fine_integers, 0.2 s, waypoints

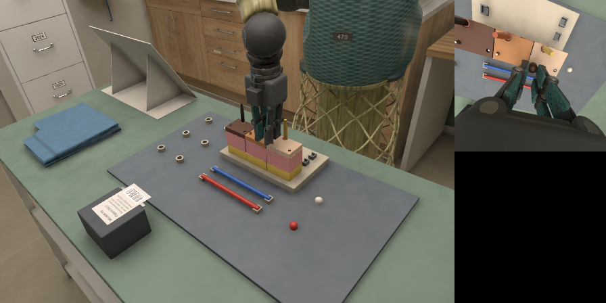R 686 -62 158, 0 0 -100, 29 96 0, 16. Base. Camera 1342 215 618, -70 -42 -58, -45 89 -10
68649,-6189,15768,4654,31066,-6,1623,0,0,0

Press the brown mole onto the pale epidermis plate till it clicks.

68700,-6014,14846,4655,31066,130,907,4,4,1
